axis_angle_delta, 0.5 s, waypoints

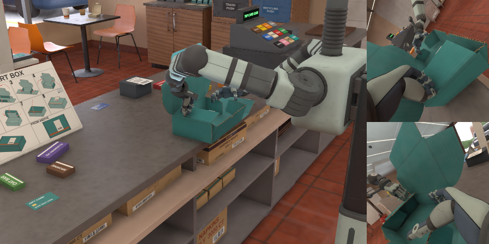R 515 -155 1041, -28 95 -13, 96 28 -1, 81, tips 12 -10 103, 18 89 104, 3 89 105, -10 90 102. L 550 73 1042, 13 -2 -99, -15 99 -4, 5, tips 13 -30 104, 18 -46 104, 4 -49 105, -10 -48 102. Base. Camera -327 1323 1654, 53 -75 -39, -82 -58 -2

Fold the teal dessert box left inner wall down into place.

right position: -0.2 -0.1 -0.8; rotation: 0.06 -0.99 -0.10 5.4; gripper: 8.0; thumb: 0.0 0.3 0.1; index: 0.0 -0.3 0.1; middle: 0.0 -0.3 0.0; ring: -0.1 -0.4 0.0
left position: -0.1 1.2 -0.8; rotation: -0.94 0.30 -0.15 7.8; gripper: 2.2; thumb: 0.0 0.7 0.0; index: 0.0 -1.7 0.1; middle: 0.0 -0.7 0.0; ring: 0.0 -0.9 0.0
base: 0.0 0.0 0.0
